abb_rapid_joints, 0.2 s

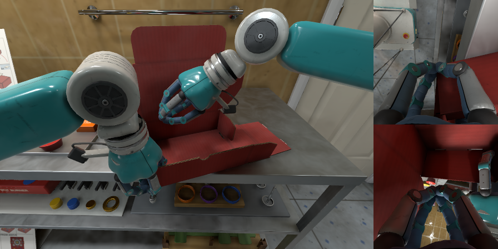R joints 51 27 -54 95 71 -54 -81, 455 44 882, 11 72 -68, -82 45 35, 0, tips 0 -6 125, 7 0 125, 0 7 124, -8 0 124. L joints 38 23 -56 109 42 -100 -59, 353 79 777, 7 -6 -100, 67 75 0, 0, tips 0 7 122, 4 0 121, 0 -6 121, -18 0 119. Torso joints 446. Base. Head 0 34. Camera 165 0 1057, 82 0 -57, 0 -100 0
T_ROB_R: MoveAbsJ [51.4,27.0,-54.4,94.9,71.0,-53.6,-81.0], vmax, fine, tool0;
T_ROB_R: g_MoveTo 0.0;
T_ROB_R: Set_thumb [0.0,-6.2,124.6];
T_ROB_R: Set_index [6.9,0.0,124.9];
T_ROB_R: Set_middle [0.0,7.0,124.1];
T_ROB_R: Set_ring [-7.6,0.0,124.1];
T_ROB_L: MoveAbsJ [38.1,22.8,-55.9,108.6,41.7,-100.2,-58.9], vmax, fine, tool0;
T_ROB_L: g_MoveTo 0.0;
T_ROB_L: Set_thumb [0.0,6.8,121.8];
T_ROB_L: Set_index [4.4,0.0,120.5];
T_ROB_L: Set_middle [0.0,-6.3,121.0];
T_ROB_L: Set_ring [-18.4,0.0,119.0];
Set_torso [446.0];
Set_base [0.0,0.0,0.0];
Set_head [0.0,34.4];

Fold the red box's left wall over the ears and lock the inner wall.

T_ROB_R: MoveAbsJ [48.6,22.3,-53.4,89.7,75.5,-46.7,-89.6], vmax, fine, tool0;
T_ROB_R: Set_thumb [0.0,0.3,121.6];
T_ROB_R: Set_index [-2.6,0.0,120.2];
T_ROB_R: Set_middle [0.0,0.3,120.3];
T_ROB_R: Set_ring [-0.3,0.0,120.5];
T_ROB_L: MoveAbsJ [38.1,22.8,-56.0,108.5,41.7,-100.1,-58.9], vmax, fine, tool0;
T_ROB_L: Set_thumb [0.0,-6.2,113.8];
T_ROB_L: Set_index [-12.6,0.0,109.5];
T_ROB_L: Set_middle [0.0,12.7,109.0];
T_ROB_L: Set_ring [-12.4,6.0,117.0];
